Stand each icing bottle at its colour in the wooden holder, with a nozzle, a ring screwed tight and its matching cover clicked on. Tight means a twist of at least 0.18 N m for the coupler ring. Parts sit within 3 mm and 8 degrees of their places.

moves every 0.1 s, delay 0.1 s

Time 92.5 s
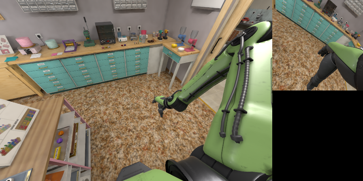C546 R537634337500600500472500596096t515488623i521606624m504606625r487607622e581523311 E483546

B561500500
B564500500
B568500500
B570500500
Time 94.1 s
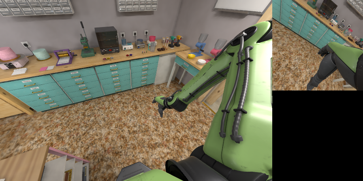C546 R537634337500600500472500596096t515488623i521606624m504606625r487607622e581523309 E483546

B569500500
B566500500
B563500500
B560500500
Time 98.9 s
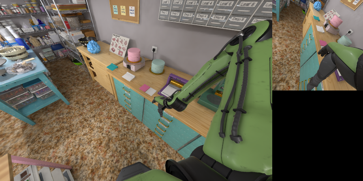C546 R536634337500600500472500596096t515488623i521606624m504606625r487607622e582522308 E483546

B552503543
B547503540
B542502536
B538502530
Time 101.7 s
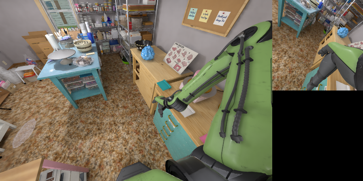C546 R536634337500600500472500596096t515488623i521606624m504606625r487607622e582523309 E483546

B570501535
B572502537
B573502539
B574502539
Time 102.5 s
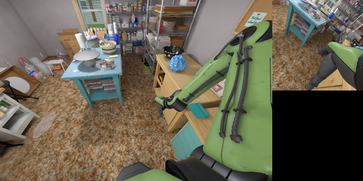C546 R536634337500600500472500596096t515488623i521606624m504606625r487607622e582522308 E483546

B577503539
B577503538
B575503539
B574503538
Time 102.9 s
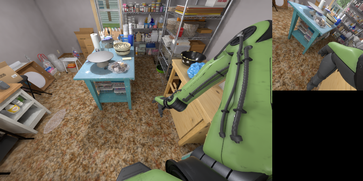C546 R536634337500600500472500596096t515488623i521606624m504606625r487607622e582522308 E483546

B573503536
B572502536
B570502535
B568502535
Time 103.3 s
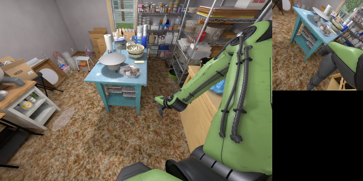C546 R536634337500600500472500596096t515488623i521606624m504606625r487607622e582522308 E483546

B565502534
B562502532
B559502530
B556502528
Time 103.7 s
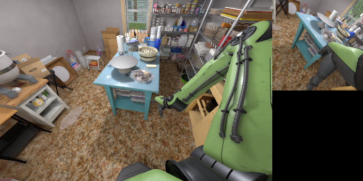C546 R536634337500600500472500596096t515488623i521606624m504606625r487607622e582522309 E483546

B553502526
B549501524
B545501522
B541501521
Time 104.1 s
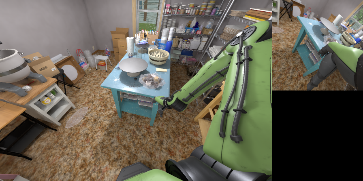C546 R536634337500600500472500596096t515488623i521606624m504606625r487607622e581522310 E483546

B537501519
R501500499 B533501516
R501500499 B528501514
B523501511
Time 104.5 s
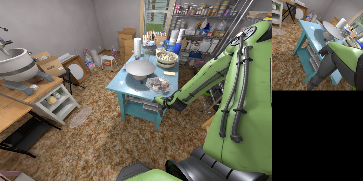C546 R537635337500600500472500596096t515488623i521606624m504606625r487607622e581522311 E483546

B518501508
B514501506
B510501505
R500499499
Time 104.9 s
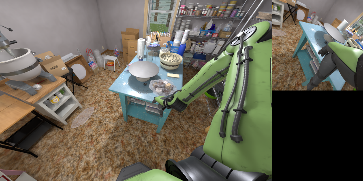C546 R537635337500600500472500596096t515488623i521606624m504606625r487607622e580523312 E483546

hold
hold
hold
hold
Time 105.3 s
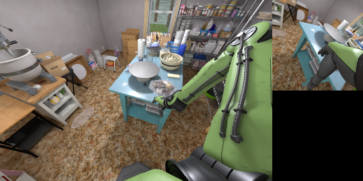C546 R536634337500600500472500596096t515488623i521606624m504606625r487607622e580523313 E483546

hold
hold
hold
hold
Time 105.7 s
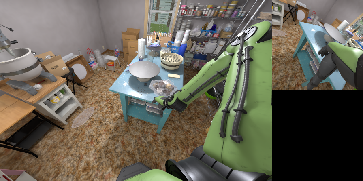C546 R537634337500600500472500596096t515488623i521606624m504606625r487607622e580523313 E483546

B501500501
B505500505
B511500513
B519500521
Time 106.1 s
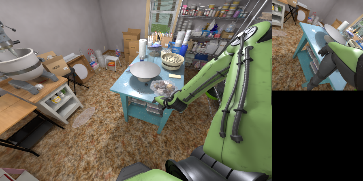C546 R536634337500600500472500596096t515488623i521606624m504606625r487607622e581523313 E483546

B526501528
B533501535
R498501502 B539501541
R498500501 B545501549
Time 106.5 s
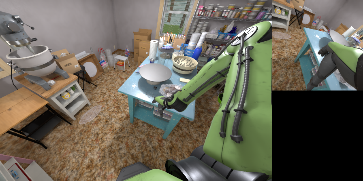C546 R536634337500600500472500596096t515488623i521606624m504606625r487607622e582523310 E483546

B551502558
B556503565
B560503571
B563504575
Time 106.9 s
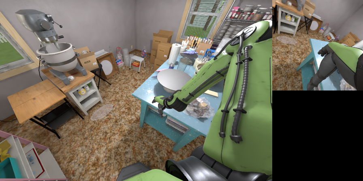C546 R536634337500600500472500596096t515488623i521606624m504606625r487607622e582522308 E483546

B565504580
B567505582
B568505583
R498499500 B569505584
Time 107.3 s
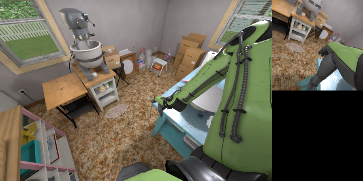C546 R536634337500600500472500596096t515488623i521606624m504606625r487607622e583522307 E483546

B569505583
B568505582
B565505579
B562505576
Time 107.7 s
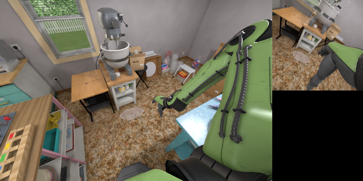C546 R536634337500600500472500596096t515488623i521606624m504606625r487607622e583522307 E483546

B559504572
B555504565
B550504560
B544503553
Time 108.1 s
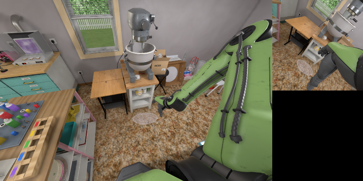C546 R536634337500600500472500596096t515488623i521606624m504606625r487607622e582522308 E483546

R500499498 B538502543
R501499497 B532502535
B525502528
B517501518
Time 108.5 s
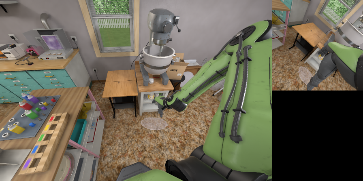C546 R536635337500600500472500596096t515488623i521606624m504606625r487607622e581522311 E483546

B510501509
R502499498 B505501504
B509501502
R501499499 B520501501
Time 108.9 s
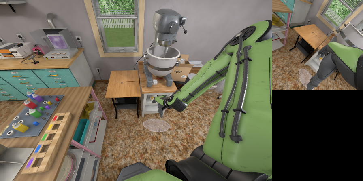C546 R536635337500600500472500596096t515488623i521606624m504606625r487607622e580522313 E483546

B534501498
B546500494
B556500492
B561500492
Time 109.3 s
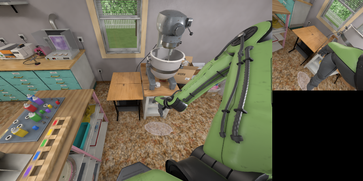C546 R537634337500600500472500596096t515488623i521606624m504606625r487607622e581523310 E483546

B564499493
B563499493
B560499494
B553499495
